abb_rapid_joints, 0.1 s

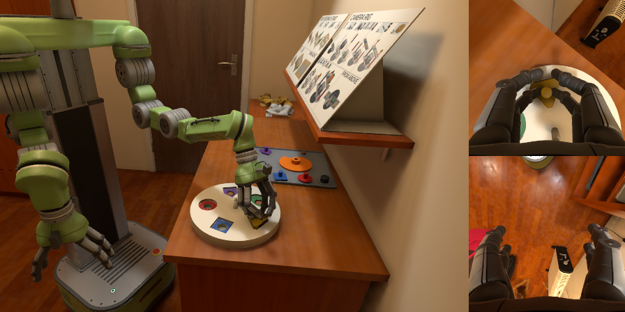R joints 20 -35 96 56 69 -158 3, 417 -322 26, 0 0 -100, 70 71 0, 126, tips 18 -74 147, 18 74 147, -18 74 147, -18 -74 147. L joints -11 24 57 29 36 -97 106, 724 38 70, 45 -21 -87, -43 -90 0, 11, tips 18 14 146, 18 -14 146, -18 -14 147, -18 14 147. Torso joints 536. Base. Camera 946 -510 551, -44 77 -46, 86 51 3
T_ROB_R: MoveAbsJ [20.4,-35.1,95.8,56.0,69.0,-158.2,3.1], vmax, fine, tool0;
T_ROB_R: g_MoveTo 126.1;
T_ROB_R: Set_thumb [18.4,-73.8,146.7];
T_ROB_R: Set_index [18.4,73.7,146.7];
T_ROB_R: Set_middle [-18.4,73.7,146.7];
T_ROB_R: Set_ring [-18.4,-73.7,146.7];
T_ROB_L: MoveAbsJ [-11.4,23.7,57.2,29.5,36.4,-97.1,106.2], vmax, fine, tool0;
T_ROB_L: g_MoveTo 11.3;
T_ROB_L: Set_thumb [18.4,13.8,146.5];
T_ROB_L: Set_index [18.4,-13.5,146.5];
T_ROB_L: Set_middle [-18.4,-14.5,146.9];
T_ROB_L: Set_ring [-18.4,14.1,146.9];
Set_torso [535.5];
Set_base [0.0,0.0,0.0];

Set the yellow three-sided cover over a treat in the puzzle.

T_ROB_L: g_MoveTo 11.7;
T_ROB_L: Set_thumb [18.4,13.9,146.5];
T_ROB_L: Set_index [18.4,-13.9,146.8];
T_ROB_L: Set_middle [-18.4,-9.3,145.8];
T_ROB_L: Set_ring [-18.4,9.5,145.5];
